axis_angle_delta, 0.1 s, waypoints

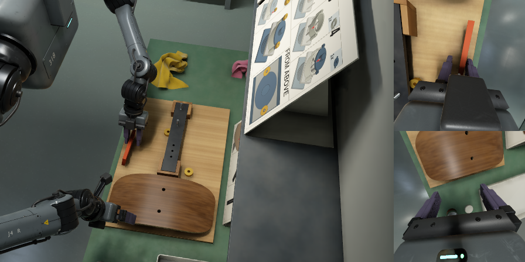R 261 -287 174, 31 27 -91, 95 -11 29, 94. L 218 60 54, -1 -34 -94, -100 5 0, 34. Base. Camera 516 -752 1349, -5 57 -82, 99 15 5

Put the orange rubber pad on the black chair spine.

right position: 0.0 0.0 0.0
left position: 0.9 0.0 0.3; rotation: 0.04 0.65 0.76 0.5; gripper: 5.6
base: 0.0 0.0 0.0
